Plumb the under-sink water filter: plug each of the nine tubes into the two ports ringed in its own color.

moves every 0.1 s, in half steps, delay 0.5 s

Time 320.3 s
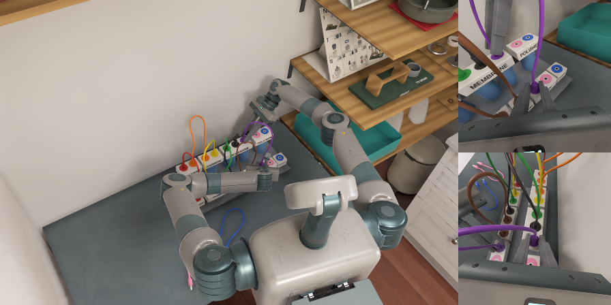C551 R520854556449580469447500585022e595780504 L540873536508564576599500489023e459806454

R533408512 L488442422496498501500
R533378510500504502500e533434510 L478428404484492502500e463458503
R527360506500506502517 L468422395471488502506e466440510
R530358486500508502500 L456428391459482503500e468434512
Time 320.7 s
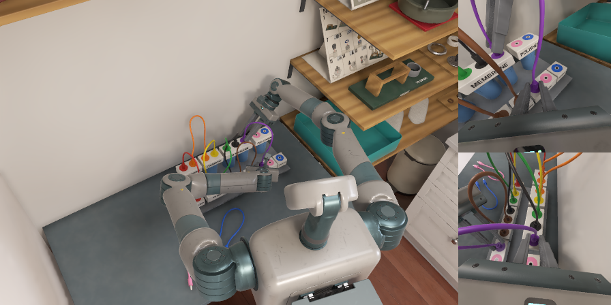C551 R521853557449580469447500585022e596779504 L540872534509564576599500489023e458805454

R533368462500508502500 L450440390453480502500e473440508
R543392435498508502500 L445456396451480502500
R548416416498508502500 L443466402452480500500
R554436396498510502500 L434476402450480497500
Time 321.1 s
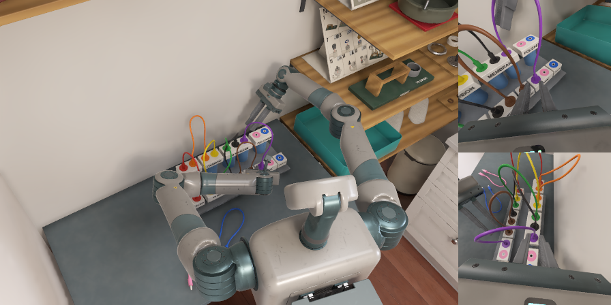C551 R527834560448580470450500586022e605768506 L537861519506570571600499493029e451798454

R560448383497510504500e641470460 L429480400446478495500
R566456372497510504500e640474450 L425486397442476494500
R568462368497510504500e631476443 L425488395441474492500
R570464366496510503500e621482438 L429492394441474488500
